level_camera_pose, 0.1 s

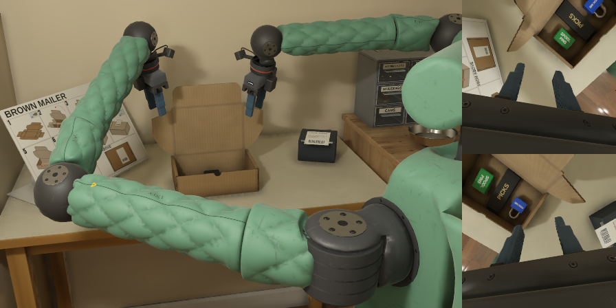R 57 467 1467, -16 95 26, 52 -14 84, 48. L -217 449 1428, 10 97 23, 59 12 -79, 44. Camera 698, -1 38 92, 100 2 0
R514617617484595526552486584048 L446612607510597523559512421044

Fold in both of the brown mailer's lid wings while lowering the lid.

R519613621483597519530487594043 L446612612513598518548509413040
